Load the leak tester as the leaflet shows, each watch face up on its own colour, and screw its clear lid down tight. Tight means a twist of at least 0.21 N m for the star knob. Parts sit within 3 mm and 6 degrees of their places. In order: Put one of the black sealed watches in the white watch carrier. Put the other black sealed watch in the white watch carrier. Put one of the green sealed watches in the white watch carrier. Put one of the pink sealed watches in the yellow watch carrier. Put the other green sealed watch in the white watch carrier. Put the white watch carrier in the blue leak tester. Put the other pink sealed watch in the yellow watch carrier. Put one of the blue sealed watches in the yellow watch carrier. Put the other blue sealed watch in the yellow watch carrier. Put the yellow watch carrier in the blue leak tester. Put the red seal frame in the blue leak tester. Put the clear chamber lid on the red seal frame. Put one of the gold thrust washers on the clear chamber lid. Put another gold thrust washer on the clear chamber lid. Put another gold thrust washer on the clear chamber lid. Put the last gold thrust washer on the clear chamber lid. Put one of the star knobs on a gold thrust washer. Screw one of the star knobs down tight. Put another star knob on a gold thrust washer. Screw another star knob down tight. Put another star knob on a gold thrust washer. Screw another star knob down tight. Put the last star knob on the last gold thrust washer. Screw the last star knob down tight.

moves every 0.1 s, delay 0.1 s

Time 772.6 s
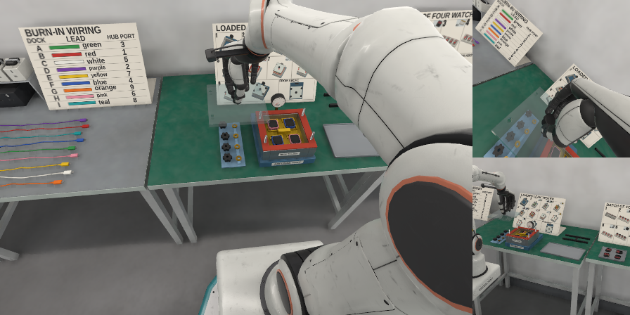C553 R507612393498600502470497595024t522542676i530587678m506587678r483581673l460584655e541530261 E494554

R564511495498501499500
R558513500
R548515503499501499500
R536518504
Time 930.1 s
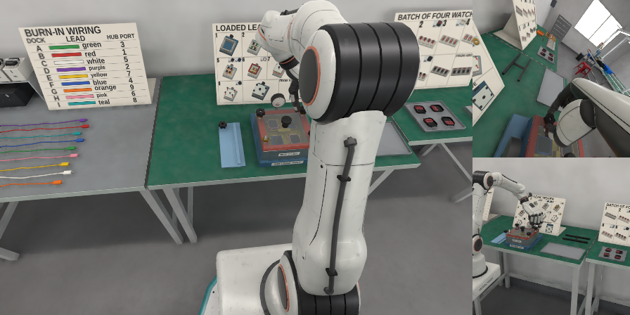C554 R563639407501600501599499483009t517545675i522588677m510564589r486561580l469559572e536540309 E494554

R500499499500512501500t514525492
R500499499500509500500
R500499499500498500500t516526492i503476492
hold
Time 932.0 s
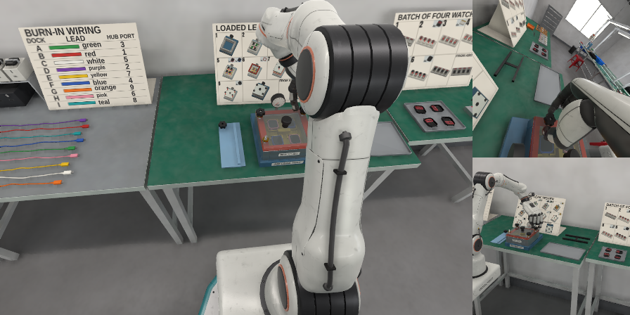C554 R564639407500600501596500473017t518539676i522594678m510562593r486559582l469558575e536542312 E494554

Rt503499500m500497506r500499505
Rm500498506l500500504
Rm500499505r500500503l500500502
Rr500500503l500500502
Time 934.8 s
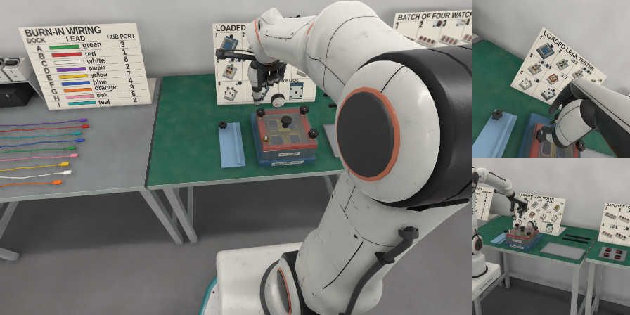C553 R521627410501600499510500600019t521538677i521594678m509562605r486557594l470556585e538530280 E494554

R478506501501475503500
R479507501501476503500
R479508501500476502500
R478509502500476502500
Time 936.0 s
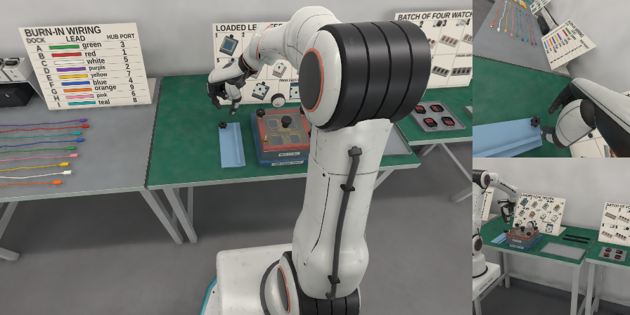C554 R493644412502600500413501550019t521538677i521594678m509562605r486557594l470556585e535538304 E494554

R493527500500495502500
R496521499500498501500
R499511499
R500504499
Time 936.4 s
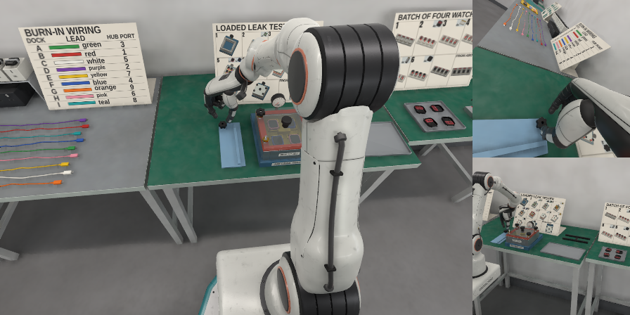C554 R490655412501600500410500543019t521538677i521594678m509562605r486557594l470556585e534542312 E494554

R501500499
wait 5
R501499499
hold
hold
hold
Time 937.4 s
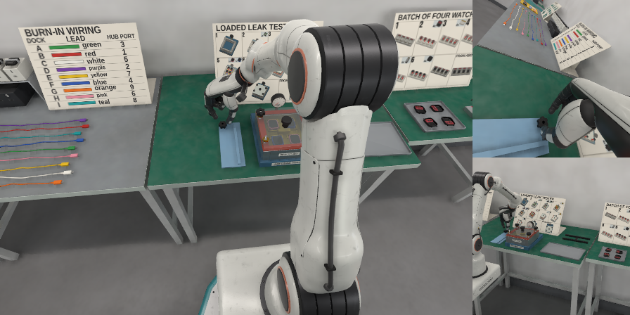C554 R491656412500600500410500543019t521538677i521594678m509562605r486557594l470556585e534542312 E494554

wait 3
R501504498500499500500
R502509496
R502511496499499501500
R502508497
R501506499500499500500
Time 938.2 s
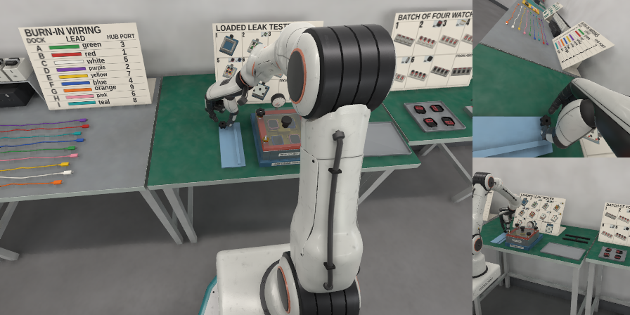C554 R491659411500600500409500542019t521538677i521594678m509562605r486557594l470556585e534543313 E494554

R501504499
hold
hold
hold
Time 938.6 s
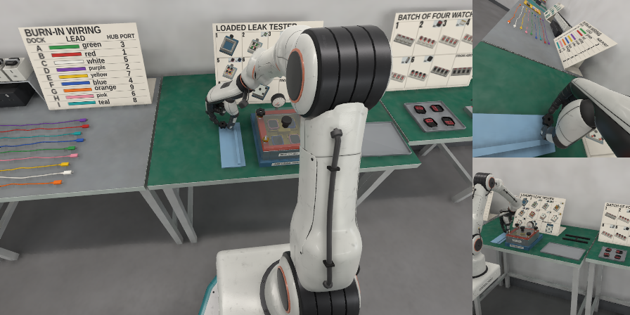C554 R491661411500600500409500541019t521538677i521594678m509562605r486557594l470556585e534543314 E494554

Rt500506500i500497501
hold
Rt500506500i500495500
Rt500505500i501493500
Rt500501500i500496500
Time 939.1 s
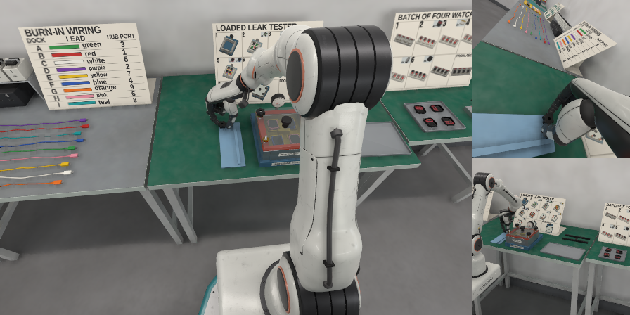C554 R491661411500600500409500541011t521544677i522591679m509561605r486557594l470556585e534543314 E494554

Rt500503499i500495499m500500499r500500499l500500499
Rt501508497i501491497m500500496r500500496l501500496
Rt501512496i502489496m500500495
Rm500500495r500500496l501501496
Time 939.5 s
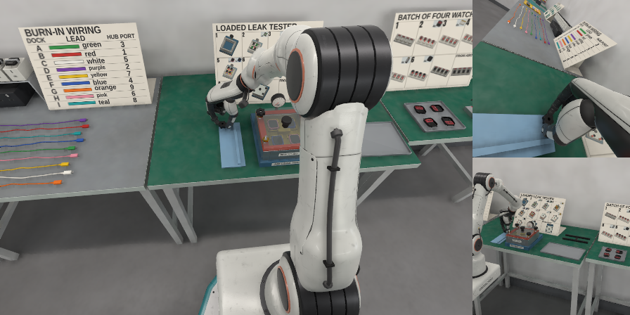C554 R491661411500600500409500541010t522544676i522588678m509562603r486557591l470556582e534543314 E494554

Rt501513497i501489497m500500495r500500496l501501496
Rm500500496r500500496
Rt501512497m500500496r500501496l500501497
Rm500500496r500501496l500501497
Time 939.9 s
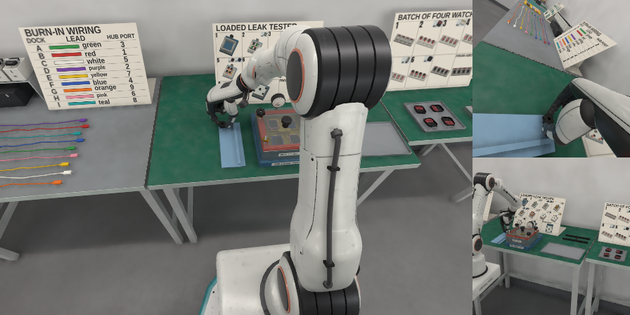C554 R491661411500600500409500541009t522545676i522589678m509562597r486557586l470557578e534543314 E494554

R500495499
R501488499m500500496r499501496l500501497
R502478498
R504469496m500501497r499502498l500501498
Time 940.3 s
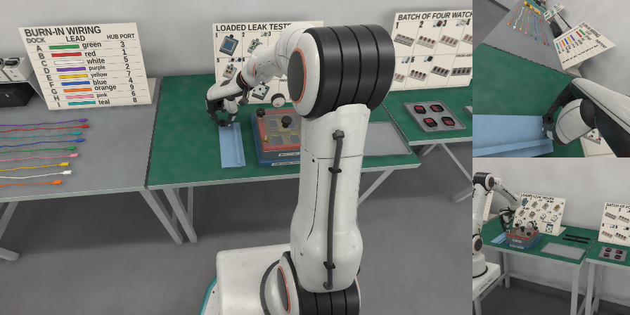C554 R491658411500600500409500541009t522545676i522589678m509562592r486558582l469558574e534543313 E494554

R509462491500498500500
R516456484500496500500m500502498r500502499
R525456476499495500500
R532461468499494500500
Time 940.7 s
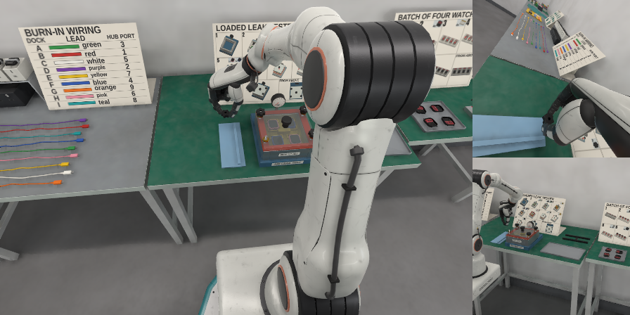C554 R496641406500600501407499538010t522545676i522589678m509564589r486560580l469559573e536538304 E494554

R538468462499493500500
R541476458498492500500
R541486459498492499500
R539493461498492499500
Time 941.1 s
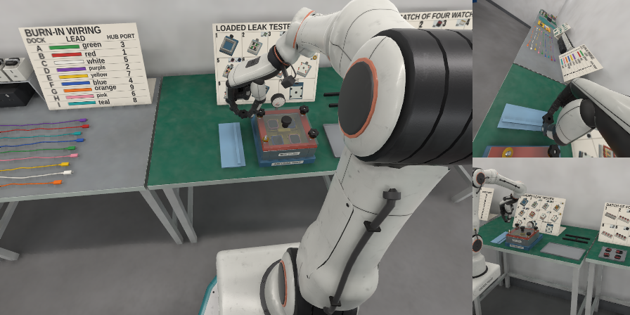C553 R513628390499600502404499528010t522545676i522589678m509564589r486560580l469559573e540532288 E494554

R533500466497493499500
R528506472497494499500
R519510481497496499500
R510511490
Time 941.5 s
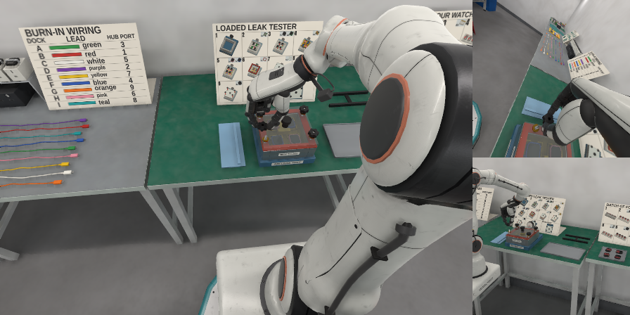C553 R526629377499600502402499519010t522545676i522589678m509564589r486560580l469559573e542530279 E494554

R503509496
hold
hold
hold
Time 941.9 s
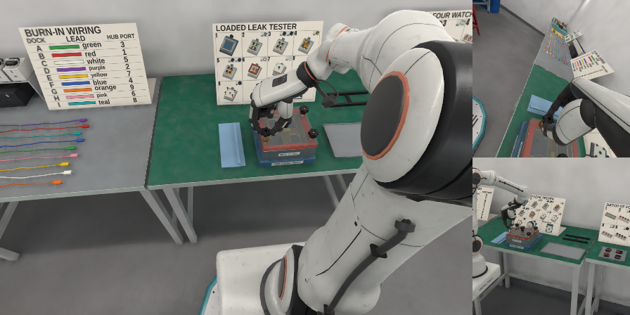C553 R528632375500600500402500518010t522545676i522589678m509564589r486560580l469559573e542530280 E494554

hold
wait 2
R502500499
R503502500
R504503500t500511498i502488497r500501499
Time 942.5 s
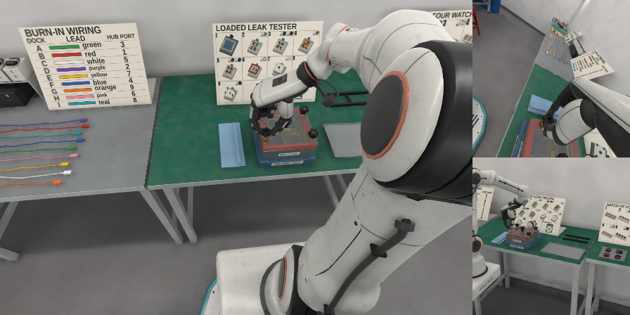C553 R528632375500600500402500518010t522545676i522589678m509564589r486560580l469559573e542530280 E494554

R503502500
R501501499
R500501499
R500501500
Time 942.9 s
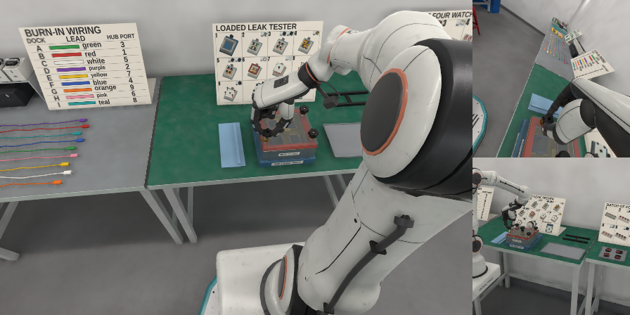C553 R529633375500600500402500518010t521545677i522589678m509564589r486561580l469559573e542530281 E494554

R500501500
R499501500
hold
R500502499
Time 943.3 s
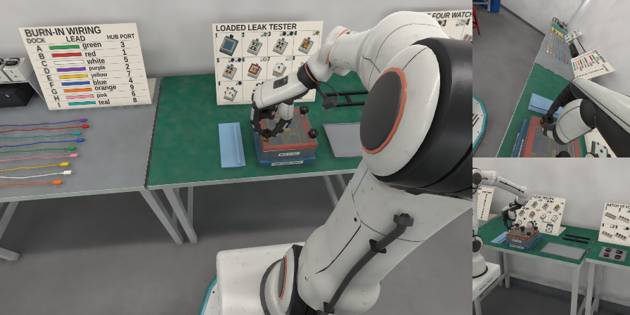C553 R529634375500600500402500518010t521545677i522589678m509564589r486561580l469559572e542531281 E494554

R501503499
R501504499
R501505499
R501505499
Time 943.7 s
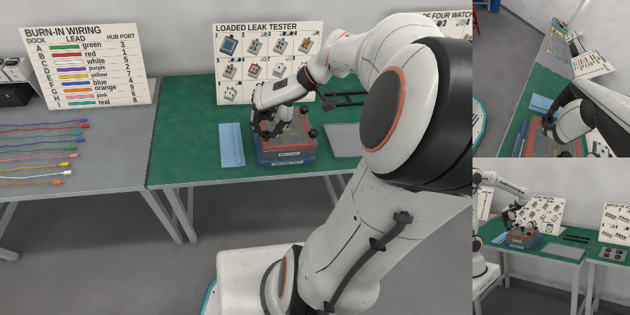C553 R529636375500600500402500518010t521545677i522589678m509564589r486561580l469559572e543531282 E494554

hold
R501499499
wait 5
Rt501507498i501492498
Rt500502500i500498500
Rt500499500i500501500
Rt500498500i500501500
Rt500498500i500501500
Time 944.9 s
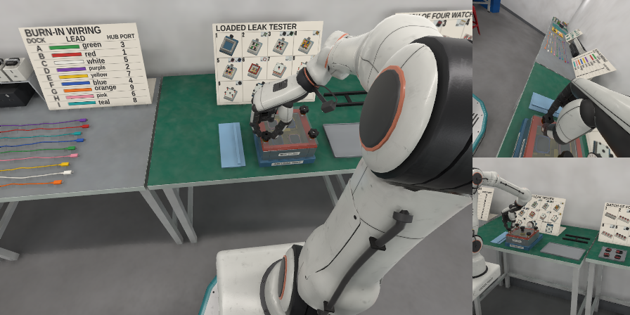C553 R529636375500600500402500518012t521545677i522591679m509564589r486561580l469559572e543531282 E494554

Rt500497500i500502500
Rt500493500i500506499m500500503r500499502l500499502
Rm500498509r500496505l500499505
Rt501497500i500502500m500499506r500497509l500498504
